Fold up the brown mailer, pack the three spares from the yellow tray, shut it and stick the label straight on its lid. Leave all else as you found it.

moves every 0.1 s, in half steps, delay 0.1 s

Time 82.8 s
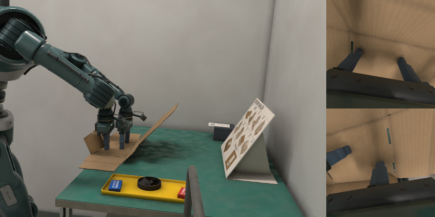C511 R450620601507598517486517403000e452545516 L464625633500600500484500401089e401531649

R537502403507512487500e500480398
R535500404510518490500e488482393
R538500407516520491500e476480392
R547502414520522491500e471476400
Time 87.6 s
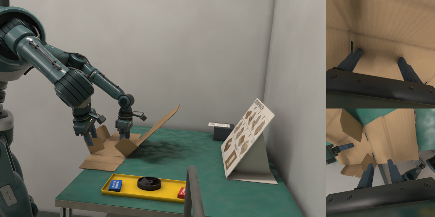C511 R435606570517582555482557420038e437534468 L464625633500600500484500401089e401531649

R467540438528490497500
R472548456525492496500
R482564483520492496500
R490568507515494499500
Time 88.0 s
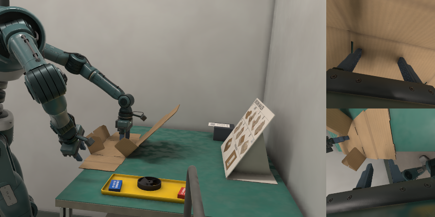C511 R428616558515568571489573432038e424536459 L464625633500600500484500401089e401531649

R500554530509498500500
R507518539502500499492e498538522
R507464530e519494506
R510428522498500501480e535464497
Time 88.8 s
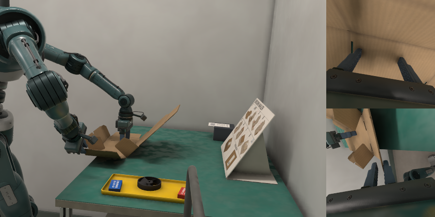C511 R431607570514567573490574433009e433534464 L464625633500600500484500401089e401532649

R514462535472500506500
R510470536466500505500
R508474536464500506500
R506478537464500506500
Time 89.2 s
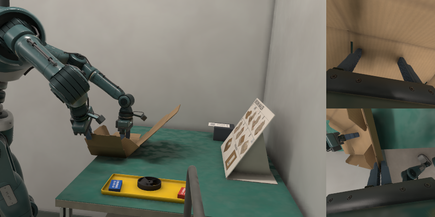C511 R434598577512583555488556418004e445534478 L464625633500600500485500401089e401532649

R507482539464500506495
R509484543464502506500
R510486544466502505500e541496610
R509490543466500505500 L496516500501502502500
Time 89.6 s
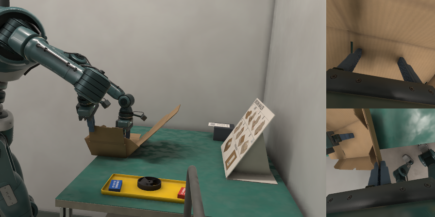C511 R435593585508595530487531406002e455535500 L464625633500600500485500401089e401532649

R510494544464502506500
R511496546466502505500
R511500546466502505500
R512502543469502505500
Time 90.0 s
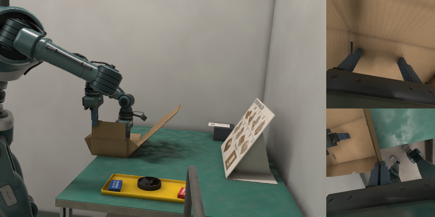C511 R436591594504600503487504401002e458533524 L464625633500600500484500401089e401532648

R511502537472502503500
R511502528479502502500
R509500516
hold
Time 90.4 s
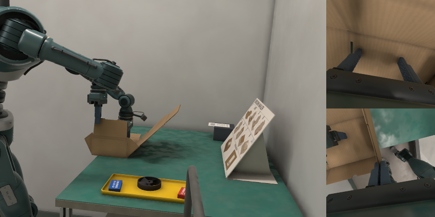C511 R437591601501599483487484402002e456532538 L464625633500600500484500401089e402532648

hold
R503502489512502496500 L496496500
R501504477522502495500 L494474501500502500489
R498506467529500496500 L492446506
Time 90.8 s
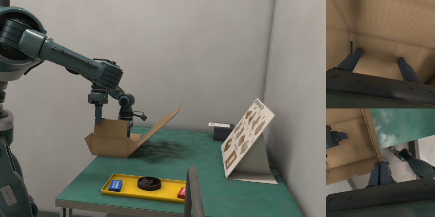C511 R437591600502599489486490401002e457533531 L464624634499600500484499401090e401529651

R495510462531500495500e505506409 L485432510500500500473e493440551
R494510460531502495500e499504405 L481438515
R494510463531502495500 L480448518500500500460
R494508467529500496500 L477452517500498500462
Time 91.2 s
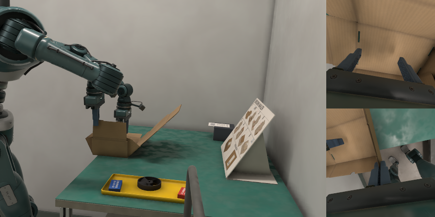C511 R436592591505599513486513402002e457534511 L460610636500600500484500401082e399517662

R496506468523500497500 L473454512498496501460
R507504467515494499500 L460460506496490502466
R518504461511488499500 L444470496496482500468
R526504452509486500500 L431486485493474499500e465470544
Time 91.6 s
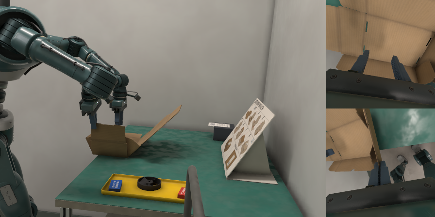C511 R437593584506596529490529405002e454533494 L453601638500600498490499401046e393510672

R532504442508482498500 L421496476491468500478
R538504439508480498500 L420500473491466500500
R539506441509480500500 L420500473492464498489
R541506442509480500500 L420502473493464499500
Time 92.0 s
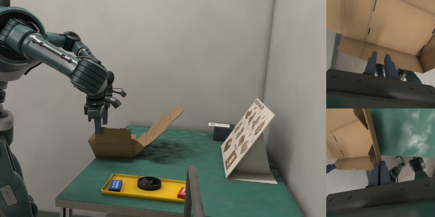C511 R444594571502593536504536407002e448525476 L436599633503600493514493401015e384506681

R544506442509480500500 L420502473491466500495e465494528
R545506444511480499500 L421502472490466498500
R546506446510480502500 L423502471490466498495
R546508446510480502500 L428516459492470498500
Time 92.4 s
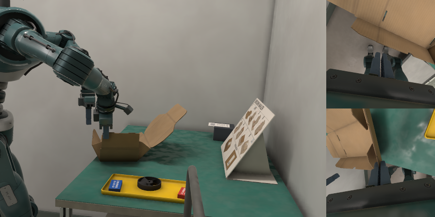C511 R454595559494590544518544412002e441519465 L418599627507599488539486409001e375506687

R550508448509480500500 L439536446492476493500
R550508448510478502500 L459552436493484490500
R550508448510476502500 L477558433495494487500
R553510451510478502500e506500506 L489550445496498488500
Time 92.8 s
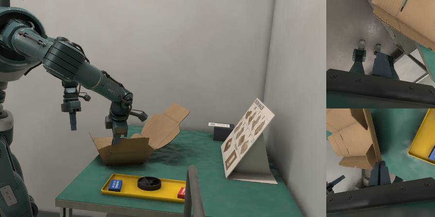C511 R465597547484586549531551420002e438517462 L406608614515597484551478417000e376521684

R552508456509478504500 L494534463498498492500
R543506466508480502500 L497518481
R531506474505486502500
R517502484503494501500
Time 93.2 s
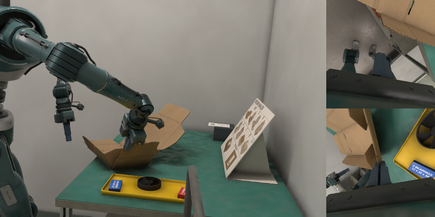C511 R475598539474581552541558430002e441519465 L405614607521596483551474418000e377527682

R506502494503496501510
R504502491506498503509
R509502484507500505519
R515496474506500503500
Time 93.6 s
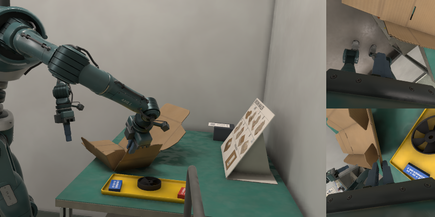C511 R477599536471579554541562433011e441520466 L405614607521596483551474418000e377527682

R518484470503500501500
R515464478489502492500
R512448496477502483500
R500452521473502480500 L500500500
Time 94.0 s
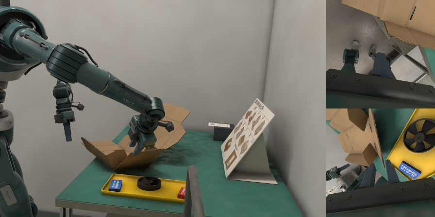C511 R481593531473582551543558430025e439516463 L405614607521596483551474418000e377527682

R489466547474504477500
R480482572476504477500
R472494588477502478505e534504534
R470508593477502483500e547514554
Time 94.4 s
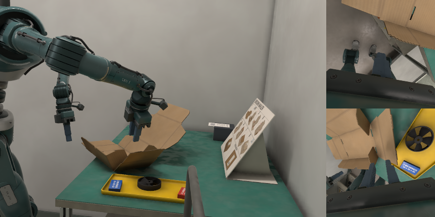C511 R478587543490593534550535420025e443514466 L405614607521596483551474418000e377527682

R470522593476502488510e557524576
R469538587476500497500e558528591
R473550580476498502503
R477566567478498501500
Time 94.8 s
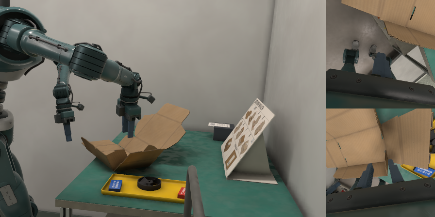C511 R471593563497599517552516416039e455521486 L405614607520596483551474418000e377527682

R480582552481498499500
R487594532486500496500
R493600517491500496500
R495590507494500497500
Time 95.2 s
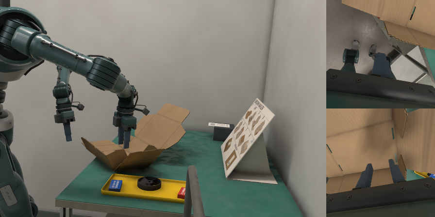C511 R467612573498600503552504415039e457532503 L405614607521596483551474418000e377527682

R497574504495500496500e494528531
R500554500
R500538500
R499522498
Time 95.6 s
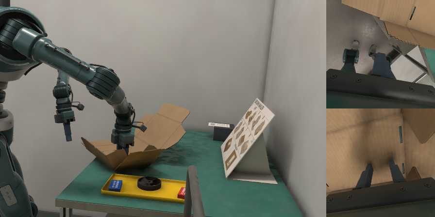C511 R466626574500600500553500415039e456536508 L405614607521596483551474418000e377527682

hold
hold
hold
hold
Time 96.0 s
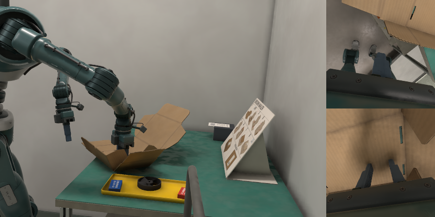C511 R466626574500600500553500415039e456536508 L405614607521596483551474418000e377527682

hold
L504500503
hold
L504500503
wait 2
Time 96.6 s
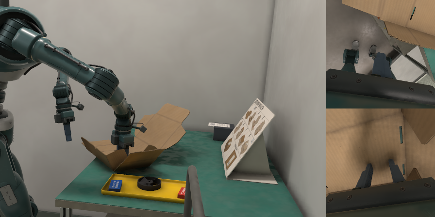C511 R466626574500600500553500415039e456536508 L405614607521596483551474418000e376527682

L503502501
L513506495
L528514485500502500500e525504480
L550524496501502497500e527502479
L571530523504500491500e517500486
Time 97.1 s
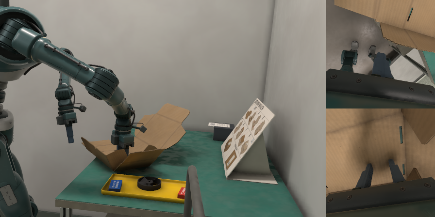C511 R466626574500600500553500415039e456536508 L411617606522596483550474417000e380528679

L580524539509498491500
L579510537512498496500
L579498521512500505500
L576492502516500517500
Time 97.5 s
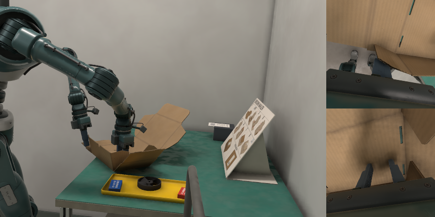C511 R466626574500600500553500415039e456536508 L428620613524597491550480416000e386526674

L569492481518500525500e571478425
L558496464517502527500e566490412
L544500458510502522500e549504422
L524502464503500514500
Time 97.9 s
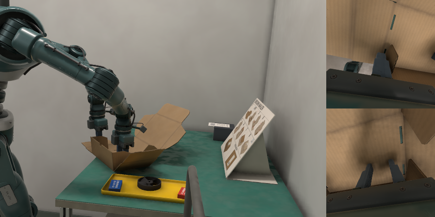C511 R466626574500600500553500415039e456536508 L441619606505600501551498414000e400523657

L511508465498500510500
L504514452497500506500
L498518449497500504500
L492516452
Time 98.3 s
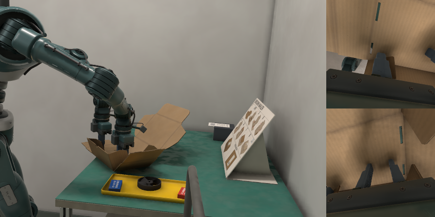C511 R466626574500600500553500415039e456536508 L441621597500600500551500414000e403528649

L491512466
L497508486
hold
hold
